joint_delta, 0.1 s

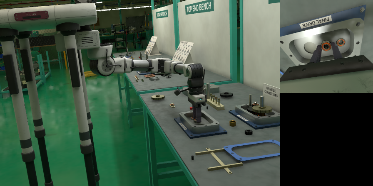R joints -25 81 90 110 99 93 95, 643 -239 854, 0 0 -100, 0 100 0, 34. Torso joints 637. Base. Camera 219 -1480 1309, 13 96 -23, 98 -15 -9

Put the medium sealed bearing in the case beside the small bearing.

R499496506499506496501466 B500500500
